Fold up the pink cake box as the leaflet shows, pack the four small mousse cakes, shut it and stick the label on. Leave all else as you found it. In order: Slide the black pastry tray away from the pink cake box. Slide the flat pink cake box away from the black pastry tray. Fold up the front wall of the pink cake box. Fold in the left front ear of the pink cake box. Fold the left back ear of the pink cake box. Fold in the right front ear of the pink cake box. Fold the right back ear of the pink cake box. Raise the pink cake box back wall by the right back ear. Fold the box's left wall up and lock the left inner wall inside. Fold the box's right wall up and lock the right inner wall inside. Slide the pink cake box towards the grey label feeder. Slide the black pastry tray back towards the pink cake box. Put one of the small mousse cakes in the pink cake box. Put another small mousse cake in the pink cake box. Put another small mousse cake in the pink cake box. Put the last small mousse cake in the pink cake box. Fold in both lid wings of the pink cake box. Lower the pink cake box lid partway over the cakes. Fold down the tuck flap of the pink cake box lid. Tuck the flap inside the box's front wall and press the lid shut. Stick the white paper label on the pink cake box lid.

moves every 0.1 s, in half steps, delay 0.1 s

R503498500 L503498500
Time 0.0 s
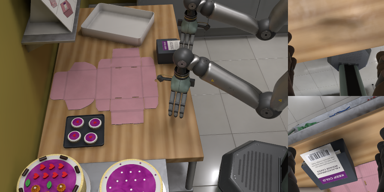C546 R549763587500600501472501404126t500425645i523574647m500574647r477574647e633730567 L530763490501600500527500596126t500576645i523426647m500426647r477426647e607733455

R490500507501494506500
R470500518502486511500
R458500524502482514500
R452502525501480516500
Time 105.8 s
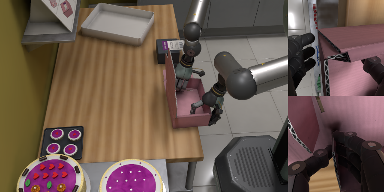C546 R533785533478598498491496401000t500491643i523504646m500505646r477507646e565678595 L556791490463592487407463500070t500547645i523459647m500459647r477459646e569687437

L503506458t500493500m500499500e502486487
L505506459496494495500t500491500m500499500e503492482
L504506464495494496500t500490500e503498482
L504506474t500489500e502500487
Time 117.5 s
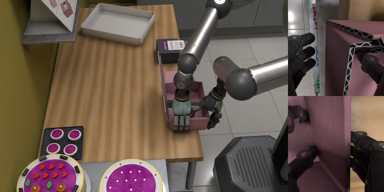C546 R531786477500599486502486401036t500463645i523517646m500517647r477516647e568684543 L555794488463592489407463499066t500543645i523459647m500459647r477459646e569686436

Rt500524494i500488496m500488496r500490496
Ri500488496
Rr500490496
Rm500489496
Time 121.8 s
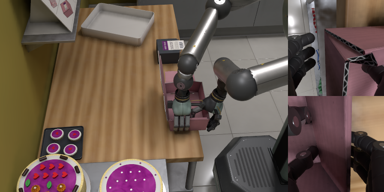C546 R531787477500599486502486401039t500462644i523519646m500519646r477519646e568685543 L554794485462592487407462503067t500543645i523459647m500459647r477459646e569686435

Rt500494500i500514500m500513500r500513500
Rt500499500i500508500m500508500
Rt500502500
Rt500503500 Lt500497501
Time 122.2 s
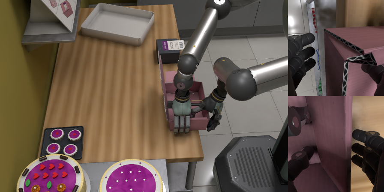C546 R531787477500599486502486401061t500455644i523534646m500534646r477533646e568685543 L554794485462592487407462503066t500543645i523459647m500459647r477459646e569686435

Rt500504500
hold
Rt500504500
Rt500504500
hold
Rt500504500 Lt500497500
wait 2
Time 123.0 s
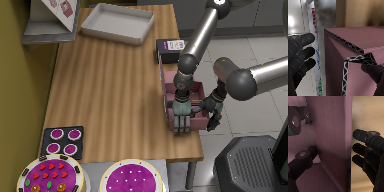C546 R531787477500599486502486401054t500463644i523534646m500534646r477534646e568685543 L554794485462592487407462503066t500543645i523459647m500459647r477459646e569686435

Lt500497500
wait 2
Rt500502501
hold
R502490501 Lt500496500
R502476501t500502500e496480502
R502466501t500502500
R502462501t500500499
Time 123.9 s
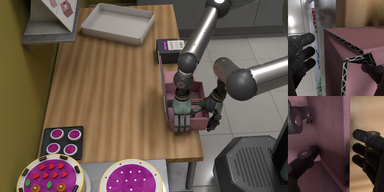C546 R531784477500599486502486401053t500464645i523534646m500534646r477534646e568683544 L554794485462592487407462503066t500543645i523459647m500459647r477459646e569685435

R502462501
R502460501t500499500
R502470501
hold
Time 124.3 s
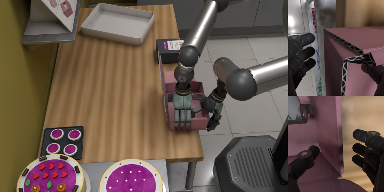C546 R531777477500599486502486401052t500464645i523534646m500534646r477534646e566678546 L554794485462592487407462503066t500543645i523459647m500459647r477459646e569685435

Lt500497501
hold
hold
R502486501t500504500i500497500m500497500r500497500
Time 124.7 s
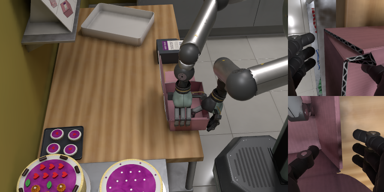C546 R531774477500599486502486401053t500464645i523534646m500534646r477534646e566677546 L554794485462592487407462503066t500543645i523459647m500459647r477459646e569685435

R502472501t500507500i500493500m500493500r500493500
R500466503t500510500i500490500m500490500r500490500
R502468504t500512500i500489500m500489500r500489500
R503480502t500512500i500489500m500489500r500489500 Lt500496500
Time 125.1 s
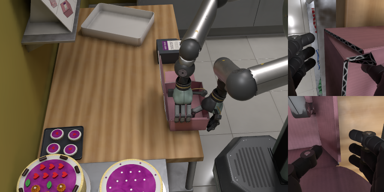C546 R531770477500599486502486401042t500469645i523528646m500528646r477528646e566674547 L554794485462592487407462503066t500543645i523459647m500459647r477459646e569685435

R504494505t500506498i500497499m500497499r500497499
R503500510t500501500i500499500m500499500r500500501
R505500511t500502500i500498500m500498500r500498500
R506500512t500505499i500498500m500498500r500498500
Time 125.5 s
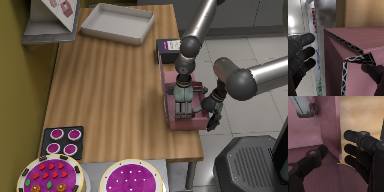C546 R531767478500599486502486401025t500478645i523521646m500521646r477521647e565673549 L554794485462592487407462503066t500543645i523459647m500459647r477459646e569685435

R505500514t500514495i500493498m500493498r500493498
R504500515t500502500i500498500m500498500r500498500
R505500514t500503500i500498500m500498500r500498500
R504500508t500507498i500496499m500496499r500495499
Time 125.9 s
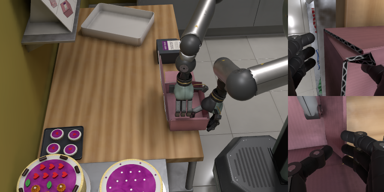C546 R532768481500599486502486401014t500485643i523516646m500516646r477517646e564673552 L554794485462592487407462503066t500543645i523459647m500459647r477459646e569685435

Rt500496502i500501501m500501501r500501501
Rt500495502r500502501
hold
hold
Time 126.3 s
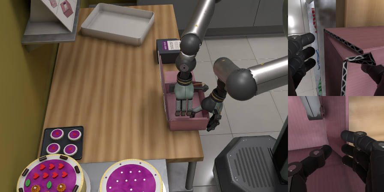C546 R532768482500599486502486401016t500483644i523517646m500517646r477517647e564673554 L554794485462592487407462503066t500543645i523459647m500459647r477459646e569685435

R501504498
R501508496
R501510496
R501510498
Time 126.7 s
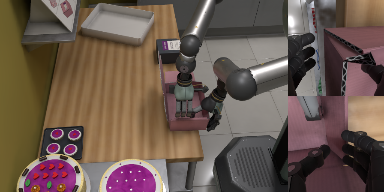C546 R532769481500599486502486401018t500482645i523517647m500517647r477517647e564673553 L554794485462592487407462503066t500543645i523459647m500459647r477459646e569685435

R502510501
R502510501
R502510501
R503512500
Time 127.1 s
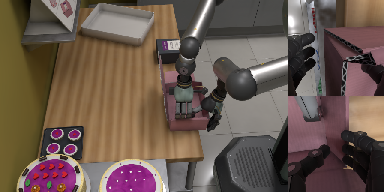C546 R532771481500599486502486401017t500482645i523516646m500517646r477517646e564675552 L554794485462592487407462503066t500543645i523459647m500459647r477459646e569685435

hold
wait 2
Ri500503501m500503501r500502501 L502502497
R502510501r500503501 L503498500
R502512501i500504502 L501494498t500497501
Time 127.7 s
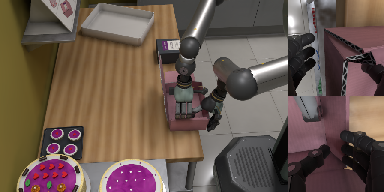C546 R532771481500599485502485401016t500482645i523515646m500516646r477516646e564675552 L554793485463592487407463503066t500543645i523459647m500459647r477459646e569685435

R502514501m500503502 L504490498
R506512499m500503502r500504501 L504486498
R504506501i500501500m500501500r500501500 L502486497t500499500
R503502502i500499499m500499499r500499500 Lt500501499
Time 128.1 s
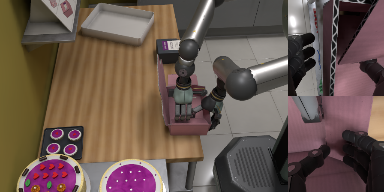C546 R532773481500599486502486401019t500482645i523518647m500518647r477518647e564676552 L555792485464592487407464503064t500540646i523459647m500459647r477459646e569684435

R503504502 L503496502t500502499
hold
Lt500502500
hold
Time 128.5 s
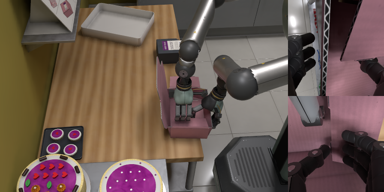C546 R532774481500599486502486401018t500482645i523518646m500518646r477517647e564677552 L554791485464592487407464503065t500542645i523459647m500459647r477459646e569683434

hold
L512480501505506506500
L519462501513512512500
L520456497518510516500e514472436
L517458493523506516500e525478422
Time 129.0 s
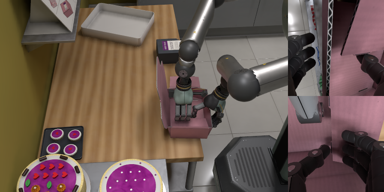C546 R532774481500599486502486401018t500482645i523518646m500517646r477517647e564677552 L556787485460591493408460505065t500542645i523459647m500459647r477459646e570681429

L512464487525504513500e542484402
L505472479523502509500
L500482473518500503500
Rr500501500 L498492472511500498500
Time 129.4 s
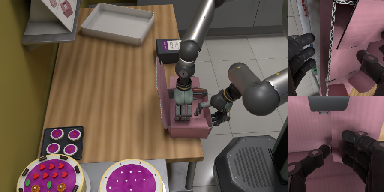C546 R532774481500599486502486401018t500482645i523518646m500517646r477516646e564677552 L558779482451587509413451500065t500542645i523459647m500459647r477459646e578677411

L498502479502502494500
Rr500502500 L497508488496502492500
L498506496495500494500
Rr500502501
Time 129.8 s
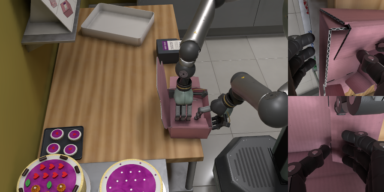C546 R532774481500599486502486401018t500482645i523518646m500517646r477517646e564677552 L557779477454588512411454499065t500542645i523459647m500459647r477459646e584676402

Rr500501500
Rr500500501
hold
hold
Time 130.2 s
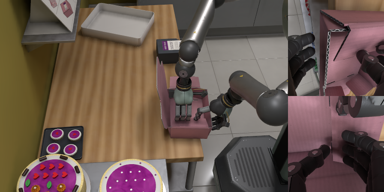C546 R532775481500599486502486401018t500482645i523518646m500517646r477517646e564677552 L557779476455589511411455499066t500542645i523459647m500459647r477459646e584676403

R500484507t500498500i500501500m500502500r500502500
R499470514t500495500i500504500m500504500r500505499e494476508 L502498501
R498460533t500496500
R498462553r500502500
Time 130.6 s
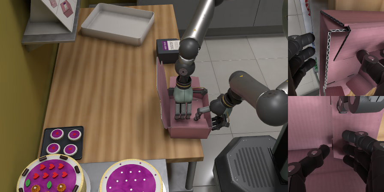C546 R532771482500599486502486401021t500480645i523519646m500519646r477519647e564674553 L557779476455589511411455500066t500542645i523459647m500459647r477459646e584675403

R501470577503502502500i500501500 Lt500501500
R505482592506506505500
R507496599510508507500
R510508599514510508500
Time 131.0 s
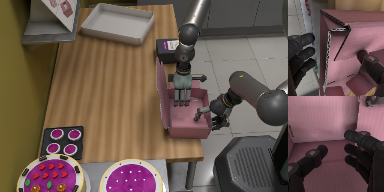C546 R532765497498599488500488401026t500478645i523521646m500521646r477521647e562669569 L557779476455589511411455500066t500543645i523459647m500459647r477459646e584675403

R512514600516512509500e502492556
R509512593515512511500
R506506556
R505502521 Lt500500499
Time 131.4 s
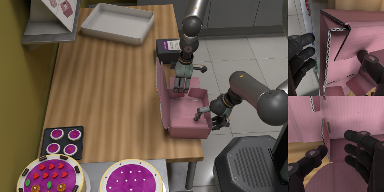C546 R534768518490600499492498400026t500478645i523521646m500521646r477521647e562668582 L557779476455589511411455499066t500543645i523459647m500459647r477459646e584675402

hold
Lt500499500
R502500501502500501500 Lt500499500
hold
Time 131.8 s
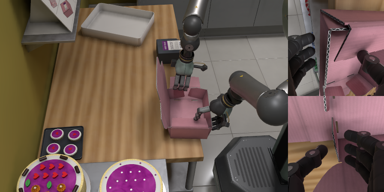C546 R534768521490599500492499400026t500478645i523521646m500521646r477521647e562668584 L557779476455589511411455499067t500543644i523459647m500459647r477459646e584675403

R502500501t500502500i500499500m500499500r500498500
R502512501t500505500i500495500m500496500r500495500
R502528501500498500500
R502536501500496500500t500501500i500499500m500501500r500499500 Lt500499501
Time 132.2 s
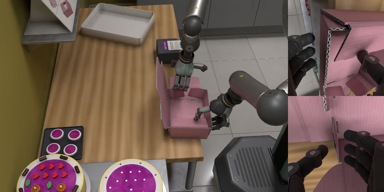C546 R534769521489599501492500400023t500479645i523520647m500520646r477519647e562669583 L557779476455589511411455500066t500543644i523459647m500459647r477459646e584675403

R502538501t500504499i500498500m500498500r500498500
R500538503500498500500t500501500i500499500m500499500r500499500
R500536503500496500500i500499500m500499500 Lt500499500
R502522501t500504498i500498499m500498499r500497499
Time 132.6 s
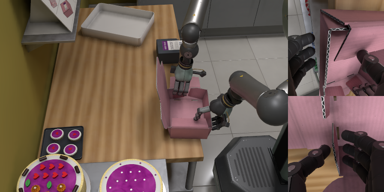C546 R534778521490599501494500400018t500483645i523517647m500518646r477516647e562674582 L557779476455589511411455500066t500543645i523459647m500459647r477459646e584675403

Rt500500501i500499500m500498500r500499500
Rt500499500r500501500 Lt500499500
hold
Rt500499500r500501500
hold
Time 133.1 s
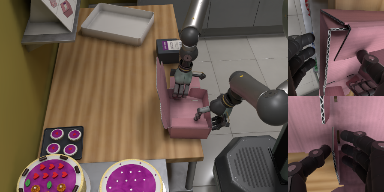C546 R534781521490599501495500400016t500482645i523516646m500516646r477516646e562676582 L557779476455589511411455500066t500543645i523459647m500459647r477459646e584675403

Rt500503500i500497500m500498500r500497500
Rt500504500i500495500m500496500r500495500
Rt500504500m500496500
Rt500504500i500495500m500496500r500495500
Rt500504500i500495500m500496500r500495500
Rt500504500i500495500m500495500r500495500
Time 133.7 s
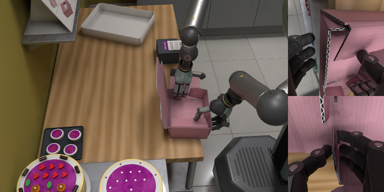C546 R534781521490599501495500400009t500486645i523512647m500512646r477512647e562676582 L557779476455589511411455500066t500543645i523459647m500459647r477459646e584675403

Rt500504500i500495500m500495500r500495500
Rt500499500i500496500m500495500r500499500
Rt500502499i500499499m500500499r500498499
Rt500506497i500499499m500499499r500496498
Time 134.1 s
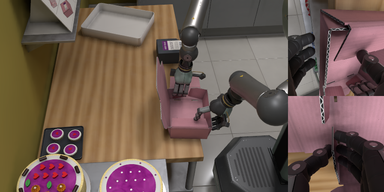C546 R534781521490599501495500400001t500489645i523506647m500507647r477508647e562676582 L557779476455589511411455500066t500543645i523459647m500459647r477459646e584675403

Rt500511495i500497497m500498498r500494497
Ri500496498m500496499
Ri500495498m500496498
hold
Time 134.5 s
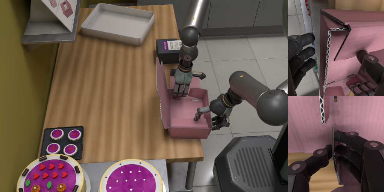C546 R534781521490599501495500400000t500490644i523506646m500507646r477508646e562676582 L557779476455589511411455500066t500543645i523459647m500459647r477459646e584675403

hold
Rm500497499 Lt500499499
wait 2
R504500501500504500500 Lt500499500
R507506497500510500500
R510512493497516500500
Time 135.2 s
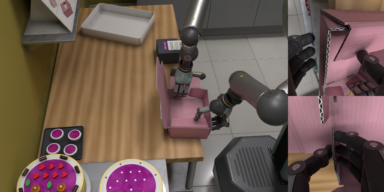C546 R534781521490599501493500400000t500490644i523506646m500507646r477508646e562676582 L557779476455589511411455500066t500543644i523459647m500459647r477459646e584675403

R513518492497522500500
R511516495498520499500
hold
R503506502 Lt500499501
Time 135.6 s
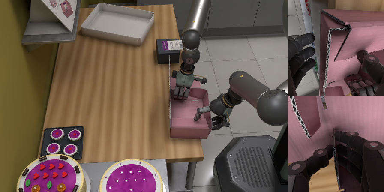C546 R535783519490599501480499402000t500491644i523506647m500507646r477507646e562679580 L557779476455589511411455500066t500543644i523459647m500459647r477459646e584675403

hold
hold
Rt500510496i500492496m500495498r500494498
R505506504500500500500t500517492i500488494m500491496r500490496
R505512504500500503500t500518491
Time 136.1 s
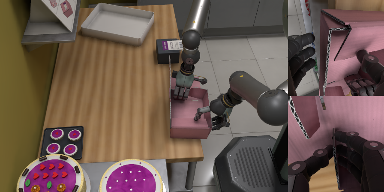C546 R535783519489599501480499402000t500491644i523506647m500507646r477507646e562679580 L557779476455589511411455500066t500543645i523459647m500459647r477459646e584675403

R505516504501500506500i500487494m500491496r500490496e501506498
R506520505501500508500e501508496
R505524504501500508500e501512498
R506530505500500507500t500518490i500489495m500491496r500490496e501516498 Lt500499499
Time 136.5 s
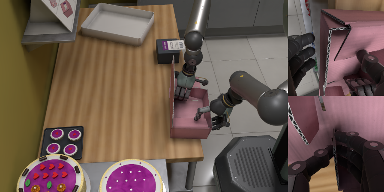C546 R536784518484599501480498402000t500491643i523506646m500506645r477506645e562679580 L557779476455589511411455499066t500543645i523459647m500459647r477459646e584675403

R506534505501500506500
R506534505500500503500
hold
hold
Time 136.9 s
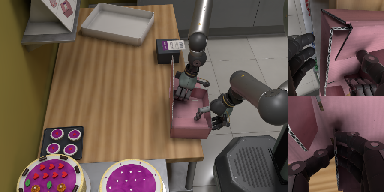C546 R536785518478598500480496402000t500492642i523507646m500507645r477506645e562679581 L558779476455589511411455500066t500542645i523459647m500459647r477459646e584676403

R507530507502500497500
hold
hold
L490498500498502496500
L482496501496502492500t500500501
